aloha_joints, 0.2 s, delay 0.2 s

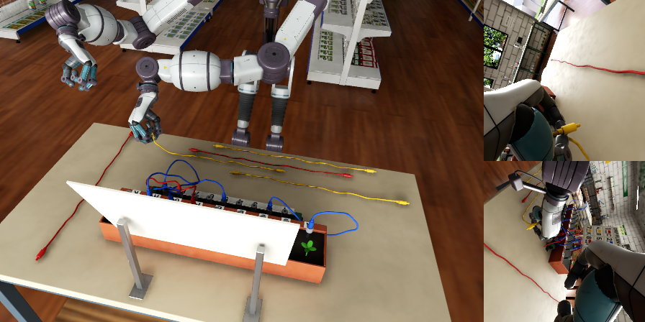R joints 29 49 12 94 78 -77 -89, 692 -563 252, 62 -17 -77, 26 96 0, 11, tips 24 36 133, 26 81 135, 9 54 93. L joints 72 -13 -85 66 12 -90 49, 687 -305 76, 19 48 -86, -94 34 -2, 0, tips 23 -47 135, 28 -64 136, 9 -55 79. Torso joints 552. Base. Camera 1590 176 861, -74 -13 -66, -20 98 4
[1.251, -0.225, -1.485, 1.150, 0.212, -1.578, 0.847, 0.00, 0.023, -0.047, 0.135, 0.028, -0.064, 0.136, 0.009, -0.055, 0.079, 0.503, 0.848, 0.211, 1.634, 1.367, -1.346, -1.562, 0.10, 0.024, 0.036, 0.133, 0.026, 0.081, 0.135, 0.009, 0.054, 0.093, 0.552, 0.000, 0.000, 0.000]

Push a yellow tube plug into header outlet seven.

[1.239, -0.187, -1.486, 1.143, 0.299, -1.465, 1.042, 0.00, 0.027, -0.064, 0.125, 0.031, -0.049, 0.126, 0.009, -0.055, 0.079, 0.504, 0.849, 0.211, 1.636, 1.368, -1.346, -1.560, 0.09, 0.024, 0.035, 0.134, 0.026, 0.080, 0.135, 0.009, 0.054, 0.093, 0.551, 0.000, 0.000, 0.000]
